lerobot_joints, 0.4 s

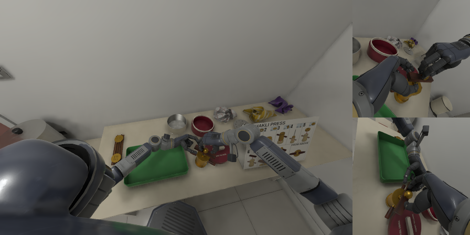R joints 40 58 -89 95 77 -62 -34, 426 -28 181, 0 -1 -100, 11 99 -1, 39, tips 15 20 124, 24 74 125, 6 74 125, -10 41 66, -21 39 60. L joints 85 24 -107 83 108 -42 -16, 434 25 152, -15 -94 -30, -99 16 0, 39, tips 15 -20 124, 24 -74 125, 6 -74 125, -10 -40 66, -22 -39 60. Torso joints 702. Base. Head 20 49. Camera 107 27 761, 62 23 -75, 35 -94 0
{"right_j1.pos": 40.0, "right_j2.pos": 57.8, "right_j3.pos": -88.9, "right_j4.pos": 94.6, "right_j5.pos": 77.4, "right_j6.pos": -62.5, "right_j7.pos": -34.5, "right_grip.pos": 41, "right_thumb_x.pos": 14.7, "right_thumb_y.pos": 19.5, "right_thumb_z.pos": 124.2, "right_index_x.pos": 23.9, "right_index_y.pos": 73.6, "right_index_z.pos": 125.5, "right_middle_x.pos": 6.5, "right_middle_y.pos": 73.8, "right_middle_z.pos": 125.1, "right_ring_x.pos": -10.3, "right_ring_y.pos": 40.5, "right_ring_z.pos": 65.5, "right_little_x.pos": -21.4, "right_little_y.pos": 38.9, "right_little_z.pos": 59.8, "left_j1.pos": 85.0, "left_j2.pos": 24.3, "left_j3.pos": -106.9, "left_j4.pos": 82.8, "left_j5.pos": 108.4, "left_j6.pos": -42.0, "left_j7.pos": -15.9, "left_grip.pos": 41, "left_thumb_x.pos": 14.9, "left_thumb_y.pos": -19.8, "left_thumb_z.pos": 123.9, "left_index_x.pos": 23.8, "left_index_y.pos": -74.4, "left_index_z.pos": 125.2, "left_middle_x.pos": 6.4, "left_middle_y.pos": -74.1, "left_middle_z.pos": 125.2, "left_ring_x.pos": -9.7, "left_ring_y.pos": -40.2, "left_ring_z.pos": 65.8, "left_little_x.pos": -21.6, "left_little_y.pos": -38.8, "left_little_z.pos": 60.1, "t1.pos": 702.3, "forward.pos": 0.0, "left.pos": 0.0, "turn_left.pos": 0.0, "pan.pos": 20.3, "tilt.pos": 48.7}

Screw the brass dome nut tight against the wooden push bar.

{"right_j1.pos": 22.2, "right_j2.pos": 64.8, "right_j3.pos": -82.8, "right_j4.pos": 70.5, "right_j5.pos": 100.7, "right_j6.pos": -85.9, "right_j7.pos": -87.6, "right_grip.pos": 41, "right_thumb_x.pos": 14.7, "right_thumb_y.pos": 20.2, "right_thumb_z.pos": 124.4, "right_index_x.pos": 23.9, "right_index_y.pos": 73.6, "right_index_z.pos": 125.5, "right_middle_x.pos": 6.4, "right_middle_y.pos": 73.5, "right_middle_z.pos": 125.8, "right_ring_x.pos": -10.3, "right_ring_y.pos": 40.6, "right_ring_z.pos": 66.5, "right_little_x.pos": -20.9, "right_little_y.pos": 38.8, "right_little_z.pos": 59.7, "left_j1.pos": 85.1, "left_j2.pos": 24.3, "left_j3.pos": -107.0, "left_j4.pos": 82.9, "left_j5.pos": 108.4, "left_j6.pos": -42.0, "left_j7.pos": -15.9, "left_grip.pos": 42, "left_thumb_x.pos": 15.0, "left_thumb_y.pos": -19.7, "left_thumb_z.pos": 123.9, "left_index_x.pos": 23.8, "left_index_y.pos": -75.0, "left_index_z.pos": 125.0, "left_middle_x.pos": 6.2, "left_middle_y.pos": -74.6, "left_middle_z.pos": 124.9, "left_ring_x.pos": -9.7, "left_ring_y.pos": -40.2, "left_ring_z.pos": 65.8, "left_little_x.pos": -21.4, "left_little_y.pos": -38.8, "left_little_z.pos": 60.2, "t1.pos": 702.2, "forward.pos": 0.0, "left.pos": -0.1, "turn_left.pos": 0.0, "pan.pos": 20.3, "tilt.pos": 48.7}
